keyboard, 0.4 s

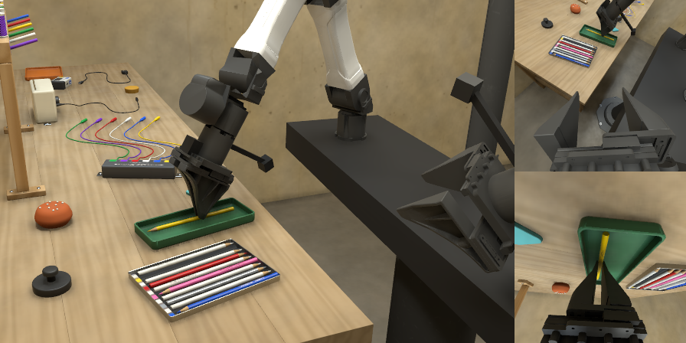R -89 472 954, -44 85 -29, 55 0 -83, 7. L 202 297 663, -56 60 57, 55 -25 80, 75. Camera 489, 1 38 92, 100 -2 0

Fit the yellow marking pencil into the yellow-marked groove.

R> d2 r7 w2 i1 l1 x2
